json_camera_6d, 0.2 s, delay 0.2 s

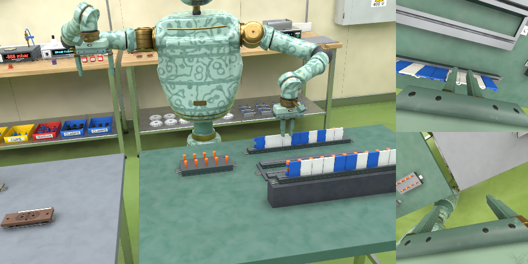R -385 -227 1422, 6 91 41, -100 3 7, 110. L 362 4 1528, 4 91 40, -99 9 -11, 22. Camera 1590, -6 -91 -41
{"right": {"position": [-0.385, -0.227, 1.422], "rotation": [-0.057, 0.412, -0.909, -0.997, 0.027, 0.075], "gripper": 0.110}, "left": {"position": [0.362, 0.004, 1.528], "rotation": [0.136, 0.394, -0.909, -0.990, 0.091, -0.108], "gripper": 0.022}}

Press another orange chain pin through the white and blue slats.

{"right": {"position": [-0.385, -0.227, 1.422], "rotation": [-0.059, 0.412, -0.909, -0.997, 0.027, 0.077], "gripper": 0.110}, "left": {"position": [0.243, 0.032, 1.491], "rotation": [0.135, 0.392, -0.910, -0.990, 0.099, -0.104], "gripper": 0.022}}
